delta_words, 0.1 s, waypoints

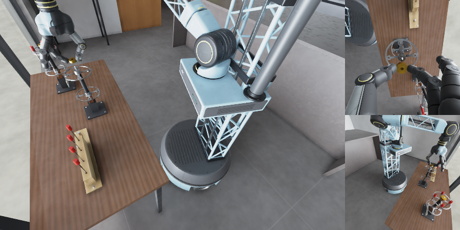R -419 361 626, -2 100 -1, -93 -2 -36, 25, tips 0 -27 175, 30 94 176, 0 22 177, -30 97 176. Base. Camera 1422, 4 75 66, 100 -5 0

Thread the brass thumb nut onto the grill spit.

R right 2 down 1 near 4 ccw 5 close 14t500526490i500500500m500464481r500500500 B500500500
